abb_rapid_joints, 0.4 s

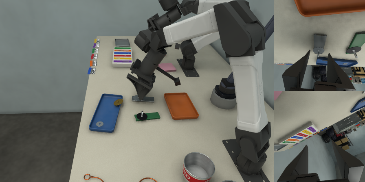R joints -7 -56 148 33 82 13, 284 -295 931, 82 3 -57, 15 95 26, 75. L joints 54 25 95 40 109 36, 332 -25 833, 45 -8 -89, 25 97 4, 56. Camera 435 634 1309, -10 -81 -57, -100 9 4
T_ROB_R: MoveAbsJ [-7.2,-55.5,147.5,33.3,82.4,13.4], vmax, fine, tool0;
T_ROB_R: g_MoveTo 75.0;
T_ROB_L: MoveAbsJ [54.1,24.6,95.5,39.6,108.7,35.8], vmax, fine, tool0;
T_ROB_L: g_MoveTo 55.8;

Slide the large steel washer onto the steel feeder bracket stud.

T_ROB_L: MoveAbsJ [60.6,13.7,97.3,46.4,110.7,40.9], vmax, fine, tool0;
T_ROB_L: g_MoveTo 55.7;
